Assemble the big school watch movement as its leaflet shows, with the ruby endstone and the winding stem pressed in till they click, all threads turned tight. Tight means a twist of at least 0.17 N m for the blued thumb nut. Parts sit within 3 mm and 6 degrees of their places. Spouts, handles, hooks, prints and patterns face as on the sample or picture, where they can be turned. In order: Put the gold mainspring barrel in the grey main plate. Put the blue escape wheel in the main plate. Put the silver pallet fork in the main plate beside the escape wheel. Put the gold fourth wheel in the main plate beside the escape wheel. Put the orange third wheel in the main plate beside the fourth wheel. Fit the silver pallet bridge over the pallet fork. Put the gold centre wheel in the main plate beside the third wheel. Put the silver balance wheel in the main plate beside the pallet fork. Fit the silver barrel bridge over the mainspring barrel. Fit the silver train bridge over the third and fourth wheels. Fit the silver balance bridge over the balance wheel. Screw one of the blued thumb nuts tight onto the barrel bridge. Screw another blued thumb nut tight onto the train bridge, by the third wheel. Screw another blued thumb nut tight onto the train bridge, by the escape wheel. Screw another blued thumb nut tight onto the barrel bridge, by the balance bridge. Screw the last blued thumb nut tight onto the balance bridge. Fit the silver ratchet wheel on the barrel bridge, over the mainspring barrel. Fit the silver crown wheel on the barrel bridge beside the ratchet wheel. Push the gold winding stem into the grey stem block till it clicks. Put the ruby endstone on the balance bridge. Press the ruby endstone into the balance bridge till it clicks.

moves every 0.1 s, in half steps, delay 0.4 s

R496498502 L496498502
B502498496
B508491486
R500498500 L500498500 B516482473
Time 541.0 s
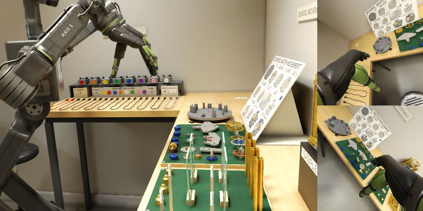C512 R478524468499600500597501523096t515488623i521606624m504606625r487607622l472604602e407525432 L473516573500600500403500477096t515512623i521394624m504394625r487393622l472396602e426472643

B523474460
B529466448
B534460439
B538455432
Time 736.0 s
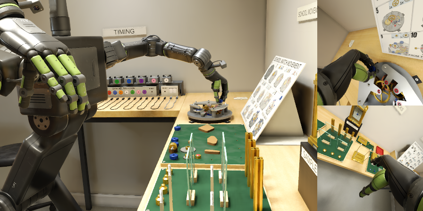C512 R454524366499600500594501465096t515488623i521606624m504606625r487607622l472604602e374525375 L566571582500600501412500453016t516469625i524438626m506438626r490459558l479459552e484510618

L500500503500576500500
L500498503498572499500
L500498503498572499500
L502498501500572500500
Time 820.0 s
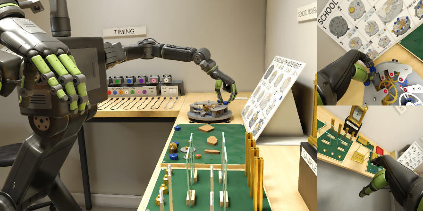C512 R454524366499600500594501465096t515488623i521606624m504606625r487607622l472604602e374525375 L570569571499600501401499517019t518470624i524437625m506435625r489457556l478458551e484511618

L500500500500402500500r500501503l501502503
L497506500502432501500r500500502l501502503
L497518500502472501500r500500502
L497514503r500500502
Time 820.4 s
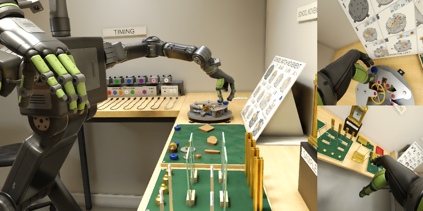C512 R454524366499600500594501465096t515488623i521606624m504606625r487607622l472604602e374525375 L570569571500600500408500460024t517473624i524434625m506433625r490458559l478459554e490509614

L497506503r500500502l500500501
Lr500500502l500499501
Lr500500502
hold
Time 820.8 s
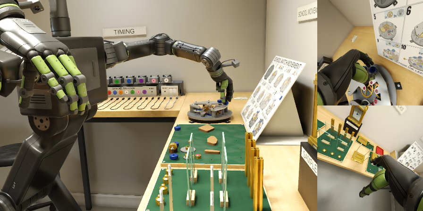C512 R454525366499600500594501465096t515488623i521606624m504606625r487607622l472604602e374525375 L570571571501600501438501422025t515473624i524433625m506433625r490460563l479462558e500507605

hold
Lt500495500i500505500m500505500
hold
L499498502500502500500t500498500i500505500m500506500
L499498502t500501500i500505500m500506500
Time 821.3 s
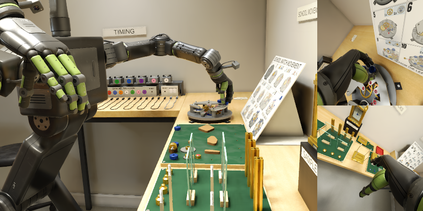C512 R454524366499600500594501465096t515488623i521606624m504606625r487607622l472604602e374525375 L570572571501600501438501422025t515473624i524433625m506433625r490460566l479461559e500507605

Lt500498500i500501500m500501500
L497498500500504500500t501486496i499505498m500505497r500500499l500500499
L497500500500514500500t502474491i498509496m499509494r500500497l501500497
L499502502500526500500t502472489i498512495m499512494
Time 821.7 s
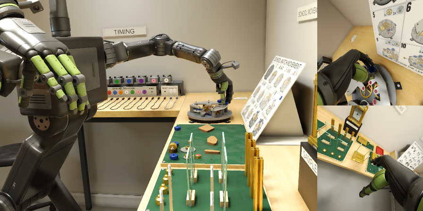C512 R454524366499600500594501465096t515488623i521606624m504606625r487607622l472604602e374525375 L570572571501600501437501422019t515472625i524438626m506438626r490460566l479461559e500507605

L499502502500550500500i498513495r500500497
L499500502500572500500t502472489i498514495m500513494r500500497l501500498
L499500502498582499500t502471488i497515495m500514494l500500498
L499500502498584499500r500500497l500500498
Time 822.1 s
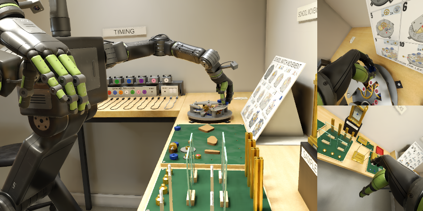C512 R454524366499600500594501465096t515488623i521606624m504606625r487607622l472604602e374525375 L570572571500600501432501427016t516470624i524439625m506439625r490460564l479461558e499508606

L499500502500582500500r500500497l500500498
L500500500500574500500
L500500500500546500500t498471488i497516494m499513494r500499498l500499498
L498500499501518498500
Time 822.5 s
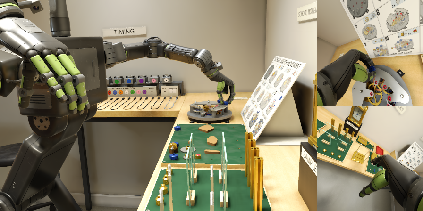C512 R454524366499600500594501465096t515488623i521606624m504606625r487607622l472604602e374525375 L570572571500600500402500479015t518469624i524438625m507439625r490460561l479461555e488511616

Lt494471488r500499498
hold
Lt494471488r499499499l500499499
hold
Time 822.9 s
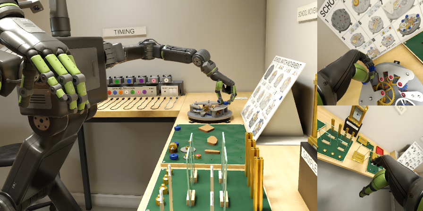C512 R454524366499600500594501465096t515488623i521606624m504606625r487607622l472604602e374525375 L570572571500600501401500514014t521469624i524439625m506440625r490460558l479460553e484512618

L499500502499512502500
L499500502499532502500t493471488r500498499l500499499
L499500502500538500500
L499500502500530500500
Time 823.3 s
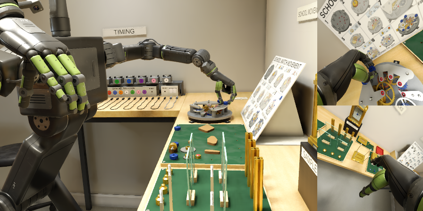C512 R454524366499600500594501465096t515488623i521606624m504606625r487607622l472604602e374525375 L570572571500600501401500514014t520469624i523439625m506440625r490459557l478459552e484512619

L498500499500520500500
hold
hold
hold
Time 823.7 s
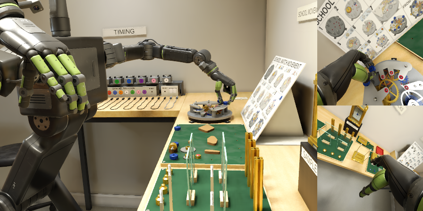C512 R454524366499600500594501465096t515488623i521606624m504606625r487607622l472604602e374525375 L570572571499600501407499536014t517469624i523438625m506440625r490457556l478458551e483513619

hold
Lt495471488m500512495
L498498499500510500500
L498500499500528500500
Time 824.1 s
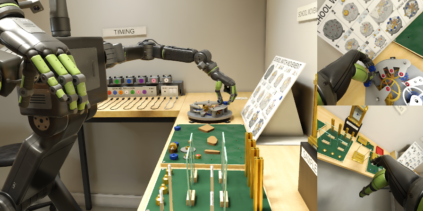C512 R454524366499600500594501465096t515488623i521606624m504606625r487607622l472604602e374525375 L570572571499600501408499539014t517469624i523438625m506440625r490457556l478458551e483513619

L498500499500538500500
L498500499500534500500
L498500499500522500500
L498500499500512500500
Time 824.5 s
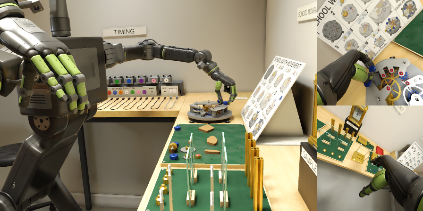C512 R454524366499600500594501465096t515488623i521606624m504606625r487607622l472604602e374525375 L570572571499600501410499544015t516469624i523438625m506440625r490457556l478458551e483513619

hold
hold
L497500500500500500500t494471488m499511495
hold
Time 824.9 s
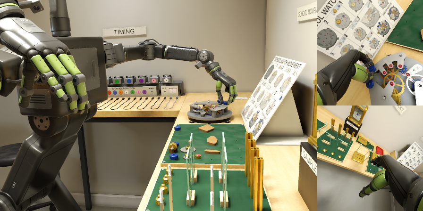C512 R454524366499600500594501465096t515488623i521606624m504606625r487607622l472604602e374525375 L570572571499600501421499562015t516469624i523438625m506440625r490457556l478458551e484513618

L498498499t496482494i499510497m500507497
L500492500500498500500t500497499i500502499m501501499
L500488500500490500500t501502500i500498500m501498500
L497480500500478500500t501504500i499496500m501496500
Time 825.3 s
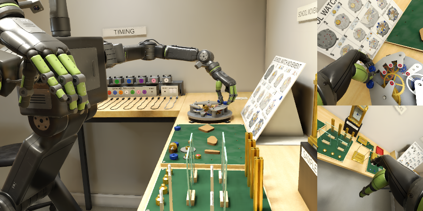C512 R454524366499600500594501465096t515488623i521606624m504606625r487607622l472604602e374525375 L570572571500600500421499562015t516469624i523438625m506440625r490457556l478458551e484513618

L497478500500464500500t500504500i499496500m500496500
L497488500500446500500i500497500m500496500
L498496499500432500500t499501500m500497500r500501502l500501501
L500498500500424500500m500498500r500502506l501502505
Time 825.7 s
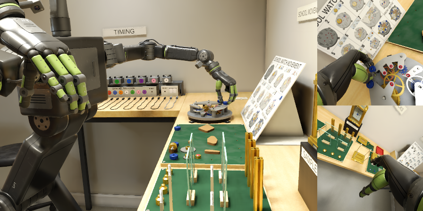C512 R454524366499600500594501465096t515488623i521606624m504606625r487607622l472604602e374525375 L570571571499600501418499557019t516472624i524436625m506438625r490457556l478458551e484513618

L500498500500418500500r500502505l501502507
L500498500500410500500r500503504e538486472
L500498500500404500500r500501505l500500503
L500496500500400500500l500500502
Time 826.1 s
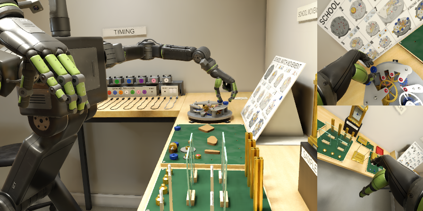C512 R454524366499600500594501465096t515488623i521606624m504606625r487607622l472604602e374525375 L570569571499600501401499511026t516474624i523433625m506433625r490458558l478459552e484513619

L500500500500400500500
L500508500502432501500
L497518500502472501500r500500501l501501501e520494478
L496516502
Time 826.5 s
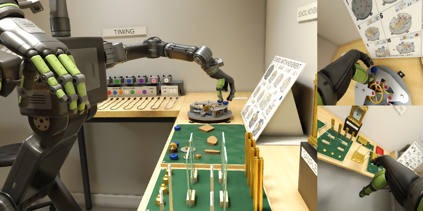C512 R454524366499600500594501465096t515488623i521606624m504606625r487607622l472604602e374525375 L570569571501600500417501444026t515474624i523433625m506433625r490460564l478460558e494510611

hold
hold
hold
hold
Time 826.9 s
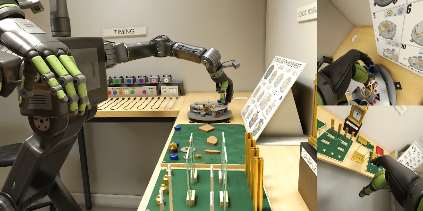C512 R454525366499600500594501465096t515488623i521606624m504606625r487607622l472604602e374525375 L570571571501600501438501421026t515474624i523433625m506433625r490460566l479461560e500509605

hold
Lt500495500i500505500m500505500
hold
L499498502500502500500i500505500m500505500
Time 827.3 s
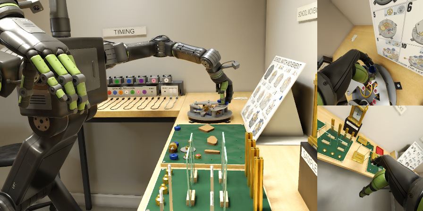C512 R454524366499600500594501465096t515488623i521606624m504606625r487607622l472604602e374525375 L570572571501600501438501422026t515474624i523433625m506433625r490460566l479461560e500509605

Lt500501500i500506500m500505500
L499498502500502500500t500494498i500503499m500503499
L497500500500504500500t501481494i499508497m500507496r500499498l500500498
L497500500500514500500t503470489i498512495m499511494r500500497
L499502502500526500500t503470488i498514495m499513494r500500497l501500497
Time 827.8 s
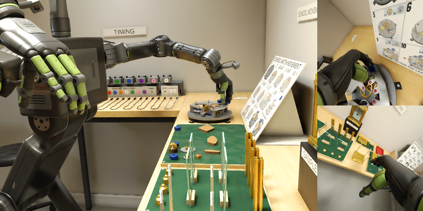C512 R454524366499600500594501465096t515488623i521606624m504606625r487607622l472604602e374525375 L570572571501600501438501422019t515471625i523437626m506437625r490460566l479461560e500509605

L499502502498550499500t502470488i497515494m499513494r500500497
L499500502498572499500r500500497l501499497
L500500503500582500500r500500497
L500500500500584500500t496472489i498516494r500500497l500500498
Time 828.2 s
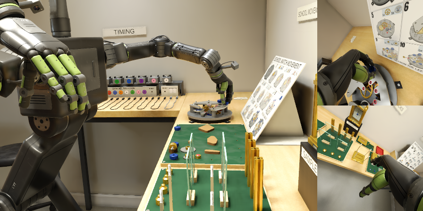C512 R454524366499600500594501465096t515488623i521606624m504606625r487607622l472604602e374525375 L570572571500600501434501425016t516469624i524439625m506439624r490460564l479461558e499509606

L499500502500582500500t494473488r500500497l500500498
L500500500498576499500
L500498500498548499500t490474489i497517494m501509496r500499498l500499498
hold
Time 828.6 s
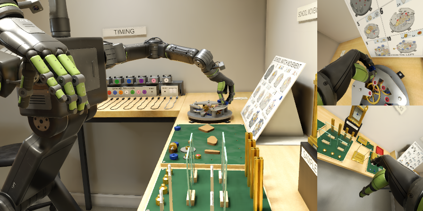C512 R454524366499600500594501465096t515488623i521606624m504606625r487607622l472604602e374525375 L570572571500600501404500471013t522468624i523438625m505441624r490460560l479460555e488512616

Lt485475489i497518493
L500498497r499499499l500499499
Lt484475489
hold
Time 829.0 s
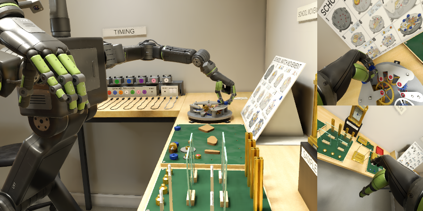C512 R454524366499600500594501465096t515488623i521606624m504606625r487607622l472604602e374525375 L570572571500600500401500513010t526465623i524438625m504443623r490460558l479460553e483513619

L500496497t493485495i498510497m501505498
L500492497500498500500t498497499i500502499m500501499
L500488497500492500500t500501500i500498500m500498500
L500480497501480498500t500503500i500496500m500496500
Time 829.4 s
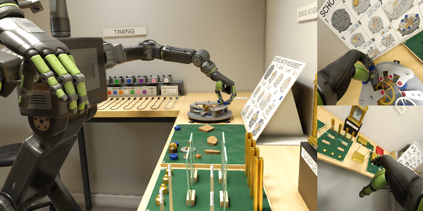C512 R454524366499600500594501465096t515488623i521606624m504606625r487607622l472604602e374525375 L570572571500600500401500514010t525466623i525438625m505442624r490459557l478459551e483513619

L498476496501462498500t499504500i500496500m500496500e513488490
L497486497502442501500i500497500e525482482
L499496502500428503500t495503501i499499500m501496501r500500503l500501501
L500500503500422500500t492502501m501496501r500501504l501502505
